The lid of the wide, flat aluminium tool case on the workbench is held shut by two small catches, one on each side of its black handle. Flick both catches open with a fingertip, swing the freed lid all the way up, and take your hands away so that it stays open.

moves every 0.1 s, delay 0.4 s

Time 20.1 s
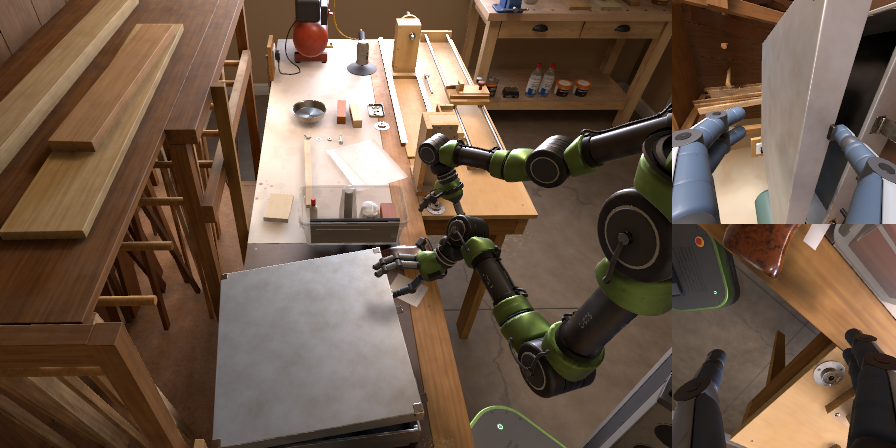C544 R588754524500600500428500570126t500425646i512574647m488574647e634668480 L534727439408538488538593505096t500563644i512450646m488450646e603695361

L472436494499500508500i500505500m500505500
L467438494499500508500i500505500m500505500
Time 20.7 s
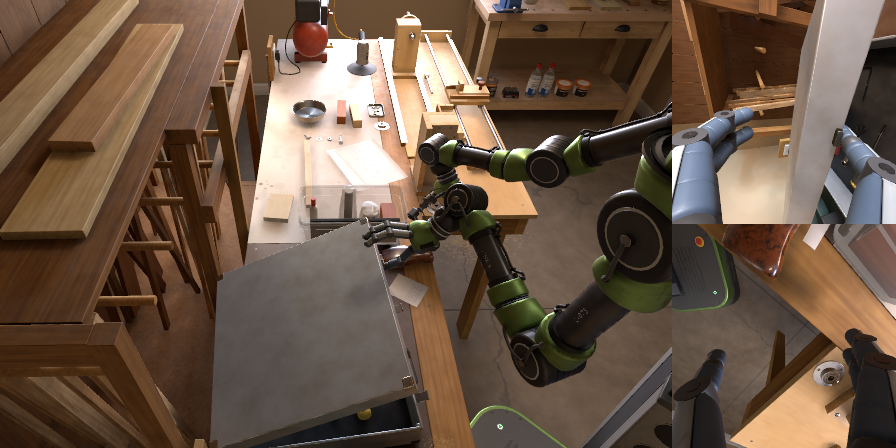C544 R588754524500600500428500570126t500425646i512574647m488574647e634668480 L523698438405528488528596504089t500565644i512459646m488459646e601694366

L452453491499499508500i500505500m500505500
L450456491499500507500i500505500m500505500
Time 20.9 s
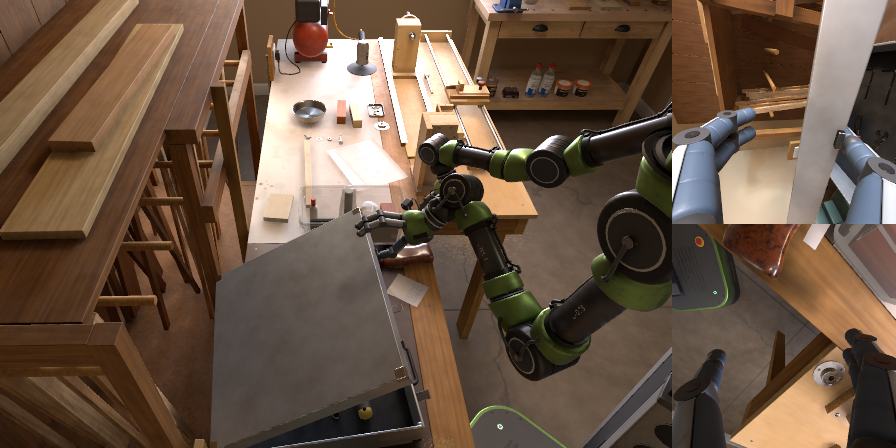C544 R588754524500600500428500570126t500425646i512574647m488574647e634668480 L518689437404525488524597503086t500565644i512462646m488462646e599694369

L449458491499500507500i500505500m500505500
L447461491499500507500i500505500m500505500
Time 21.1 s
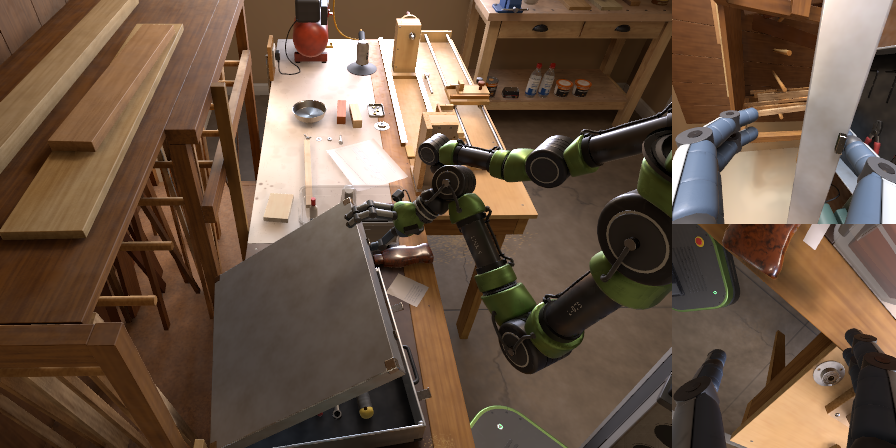C544 R588754524500600500428500570126t500425646i512574647m488574647e634668480 L511681436403521488521598503083t500565645i512465646m488465646e596693373

L446464491499500507500i500505500m500505500
L445467491499500507500i500505500m500505500
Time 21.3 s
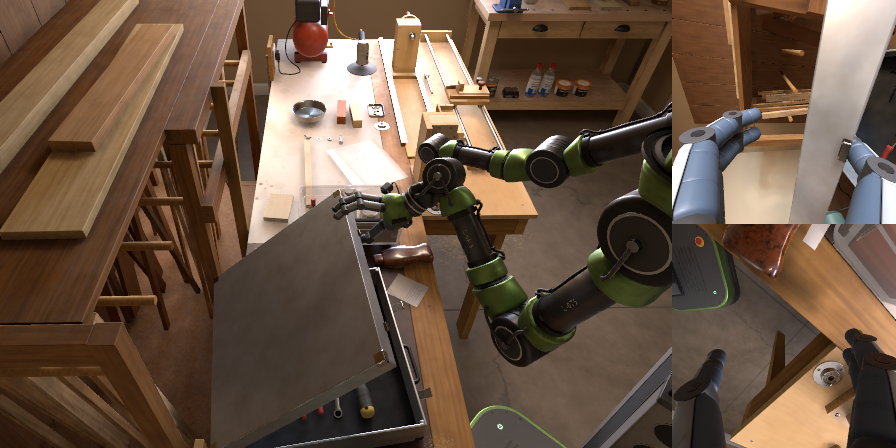C544 R588754524500600500428500570126t500425646i512574647m488574647e634668480 L504674435402517487517599502080t500564645i512467646m488467646e593692376

L444470490499500506500i500505500m500505500
L443473490499500506500i500505500m500505500
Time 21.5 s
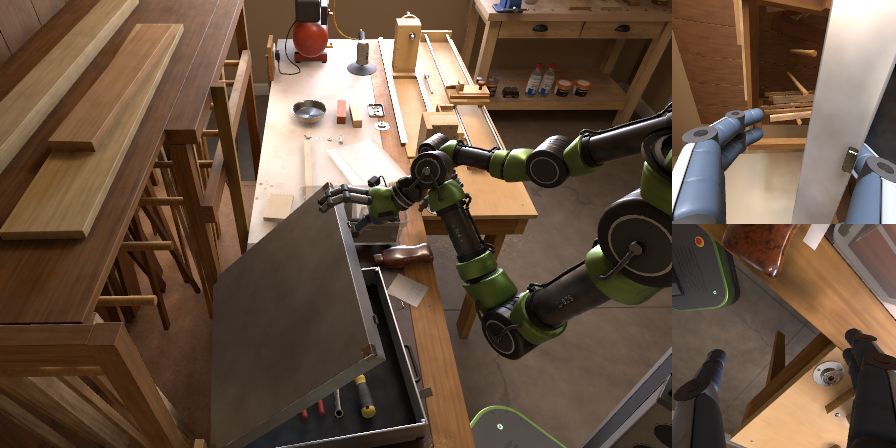C544 R588754524500600500428500570126t500425646i512574647m488574647e634668480 L496667434402514487513599502076t500564645i512470646m488470646e589690379

L442476490499500506500i500505500m500505500
L442480490499500506500i500505500m500505500
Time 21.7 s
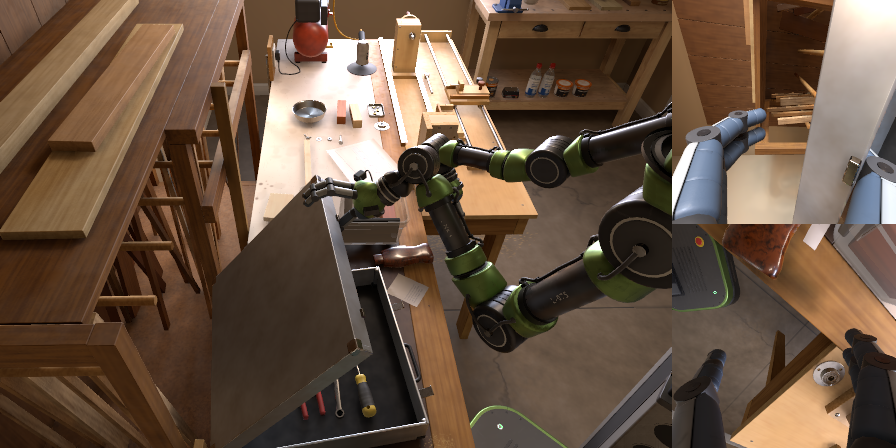C544 R588754524500600500428500570126t500425646i512574647m488574647e634668480 L488662433401510487510599501073t500564645i512473646m488473646e585689382

L443482491500500505500i500505500m500505500
L444485491i500505500m500505500
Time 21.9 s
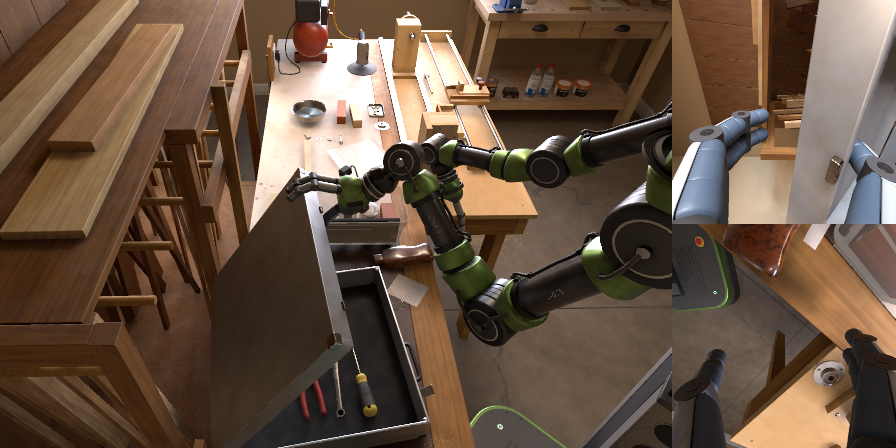C544 R588754524500600500428500570126t500425646i512574647m488574647e634668480 L479657432401507487507600501070t500563645i512476646m488476646e580687384

L444487490i500505500m500505500
L444489490i500505500m500505500
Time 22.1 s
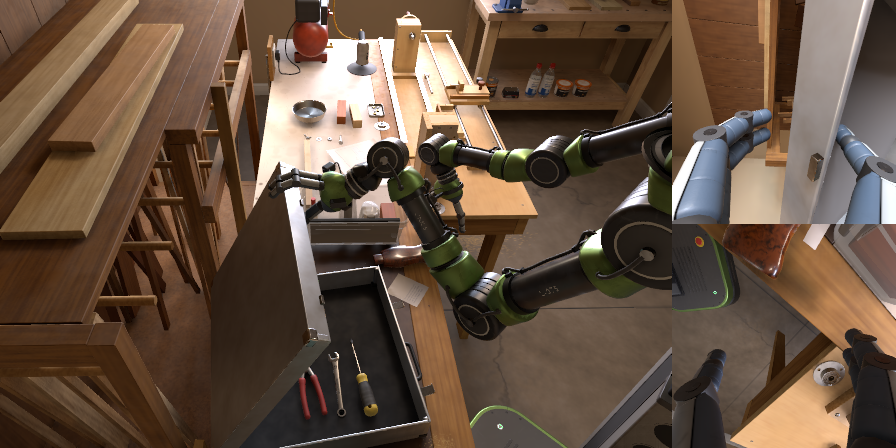C544 R588754524500600500428500570126t500425646i512574647m488574647e634668480 L470654431401504487504600500067t500563645i512479646m488479646e575684386

L444491490i500505500m500505500
L445494491i500505500m500505500
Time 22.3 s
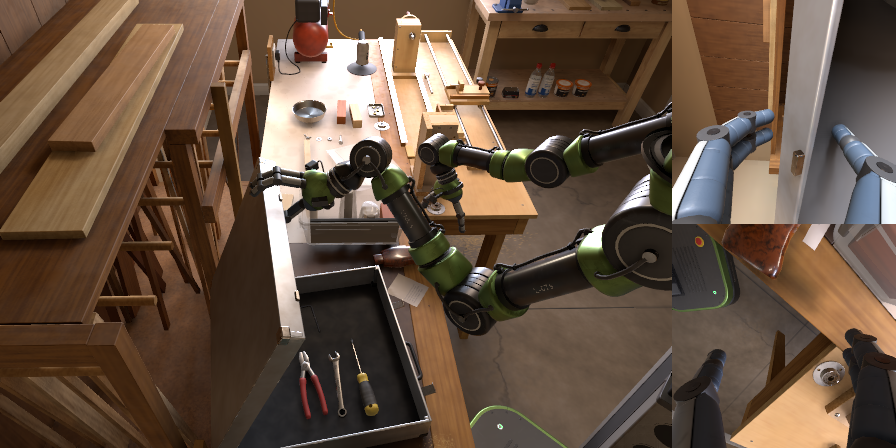C544 R588754524500600500428500570126t500425646i512574647m488574647e634668480 L461651429401501487501600500064t500563645i512482646m488482646e570682387

L448496491i500501500m500501500
L453498492t500495501i500503499m500503499
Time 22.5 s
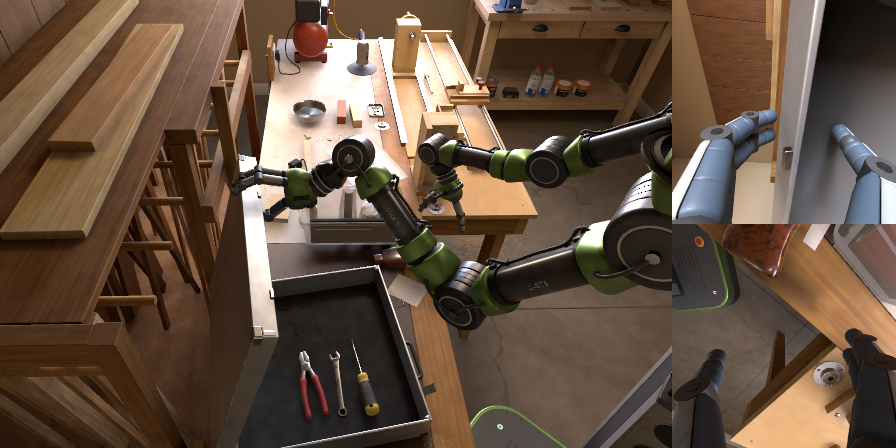C544 R588754524500600500428500570126t500425646i512574647m488574647e634668480 L453649428401501486501600500061t500563645i512484646m488484646e565679389

L459500493t500491502i500505498m500505498
L467500495t500489501i500506497m500506497
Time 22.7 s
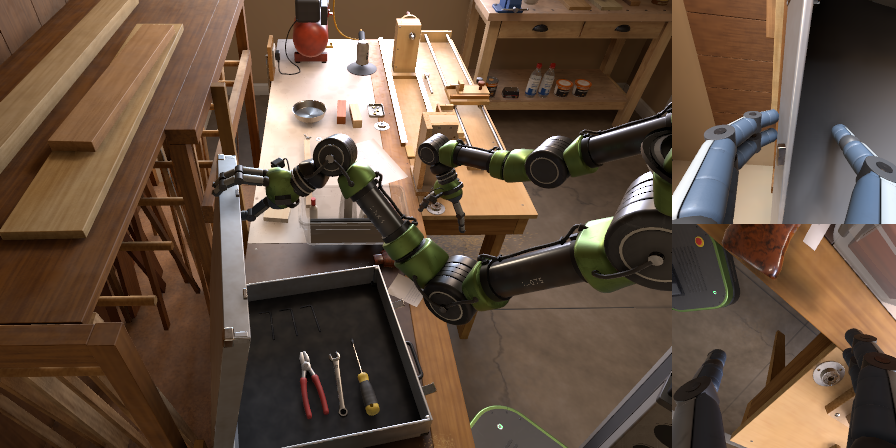C544 R588754524500600500428500570126t500425646i512574647m488574647e634668480 L444648427401500486500600500059t500563645i512486647m488486647e560676389

L474501496
L482501497t500493500i500507498m500507498
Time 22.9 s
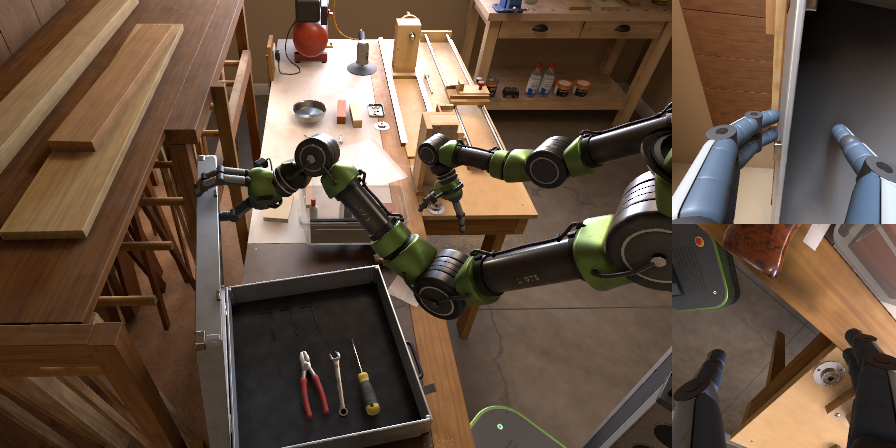C544 R588754524500600500428500570126t500425646i512574647m488574647e634668480 L436647426401500486500600500059t500562645i512487647m488487647e555672390

L487501497t500494500i500507498m500507498
Li500508498m500508498
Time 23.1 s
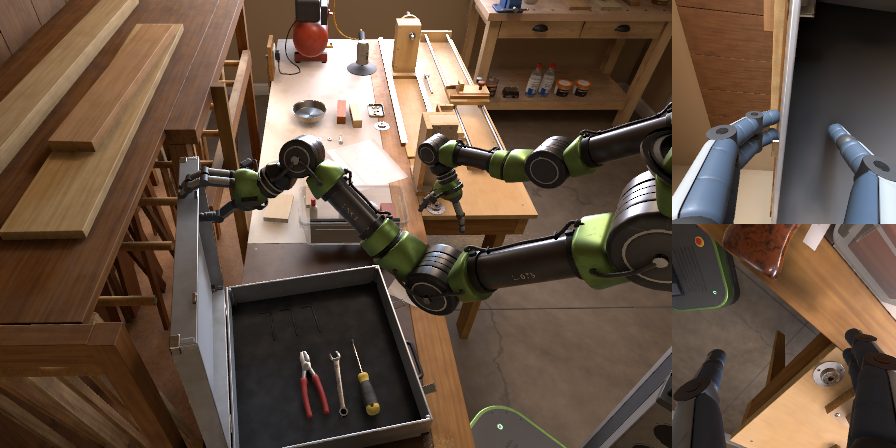C544 R588754524500600500428500570126t500425646i512574647m488574647e634668480 L429647425401500486500600500052t500557646i512488647m488488647e551669390

Lt500494500i500508498m500508498
Lt500494500i500509498m500508498
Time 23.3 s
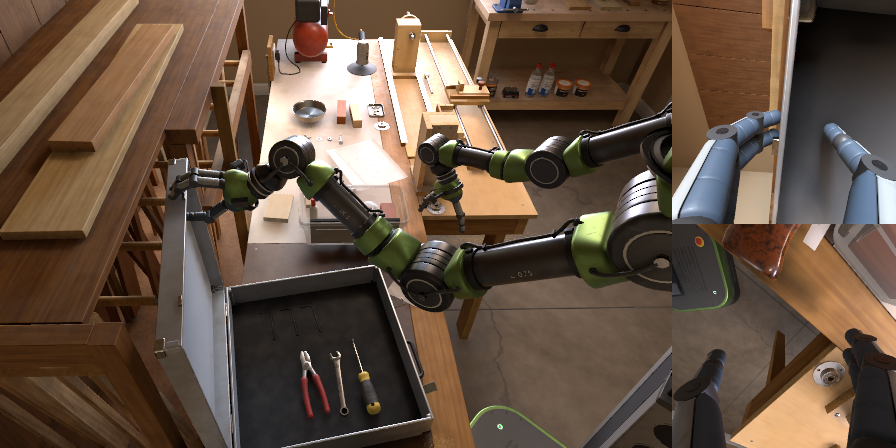C544 R588754524500600500428500570126t500425646i512574647m488574647e634668480 L425647424401501487500600500047t500553646i512489646m488489646e548667390

Lt500494500m500509498
hold
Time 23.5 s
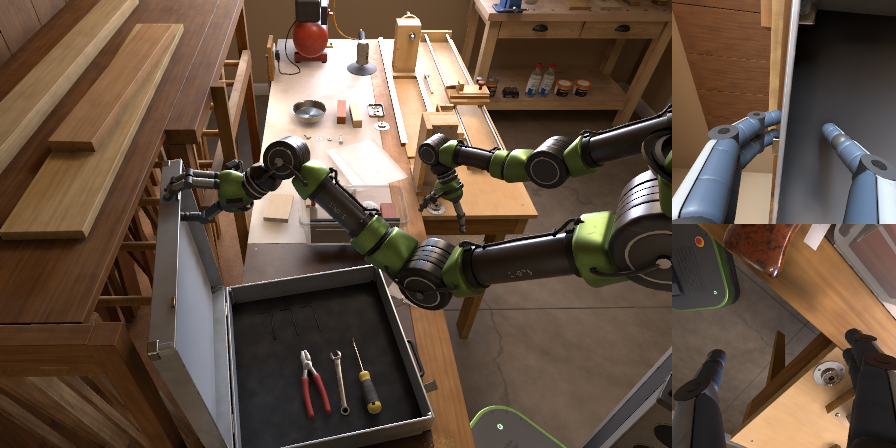C544 R588754524500600500428500570126t500425646i512574647m488574647e634668480 L423647424401501487501600500044t500551646i512490646m488490646e546665390

Li500508497
Lt500499500i500506497m500506497
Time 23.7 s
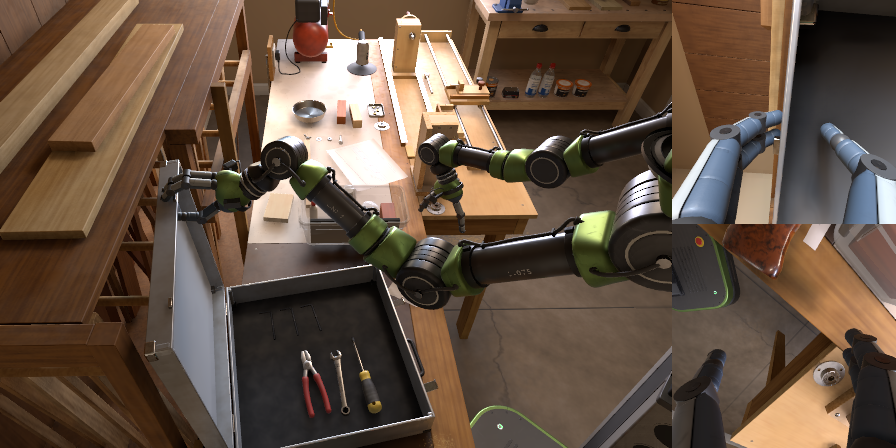C544 R588754524500600500428500570126t500425646i512574647m488574647e634668480 L422647424401501487501600501040t500549646i512491646m488492646e545665390

L502500500t500507501i500490503m500490503
L503498501t500519502i500459506m500458506
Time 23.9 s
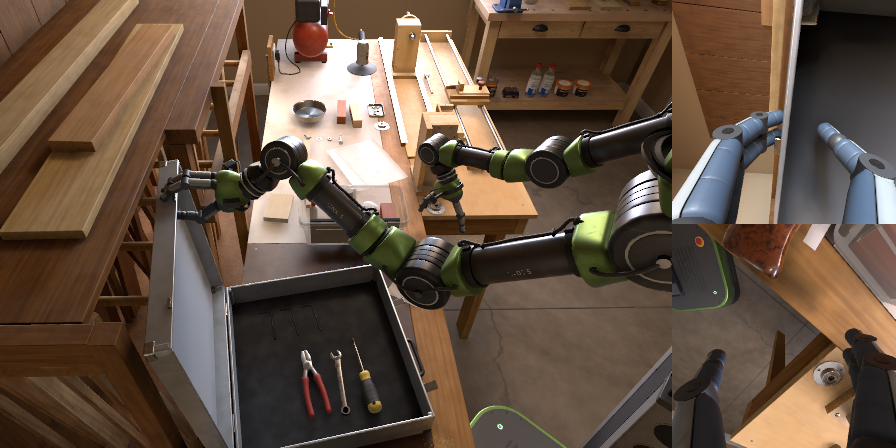C544 R588754524500600500428500570126t500425646i512574647m488574647e634668480 L422647424401500487500600501036t500546646i512493647m488493647e545665390

L508495501t500526500i500445503m500444502
L514492502t500521499i500452499m500449498
L525493502t500515497i500465493m500465493
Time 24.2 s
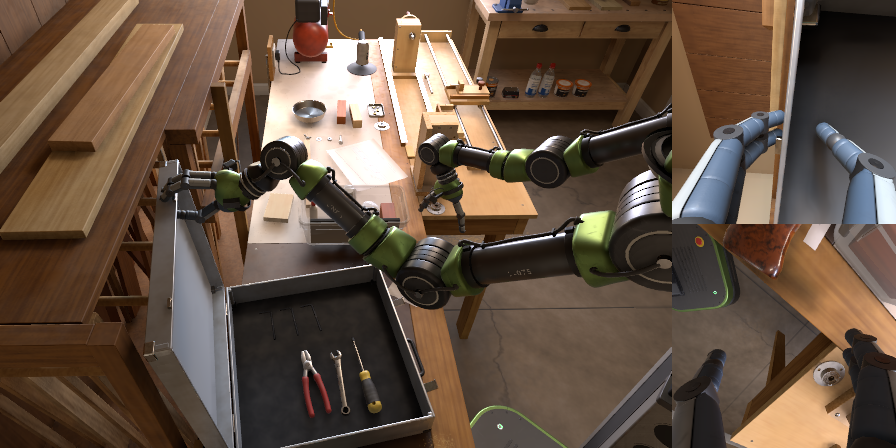C544 R588754524500600500428500570126t500425646i512574647m488574647e634668480 L422647424401500487500600501034t500545646i512493647m488493647e545665390

L537495504t500507498m500482495
L550497504t500503499
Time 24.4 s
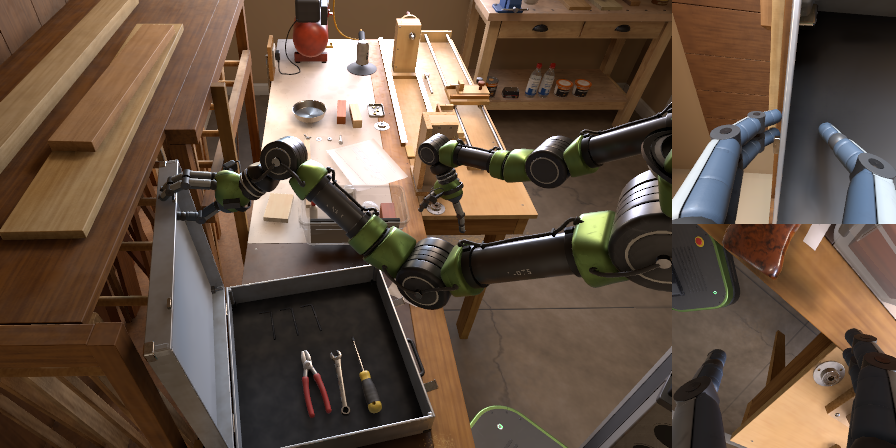C544 R588754524500600500428500570126t500425646i512574647m488574647e634668480 L422647424401501487501600500053t500552647i512482650m488482651e545665390

L562500505i500496499
L569503502
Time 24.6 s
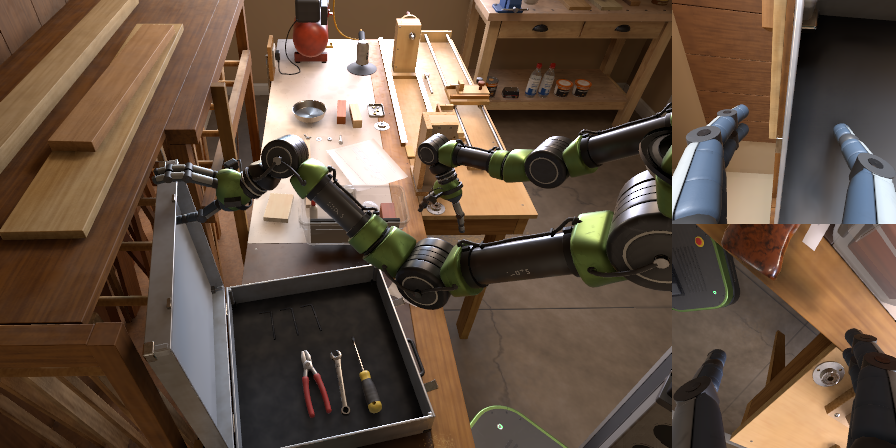C544 R588754524500600500428500570126t500425646i512574647m488574647e634668480 L423647424401501487501600500107t500569647i512445652m488444652e546665390

L573507499
L574509495
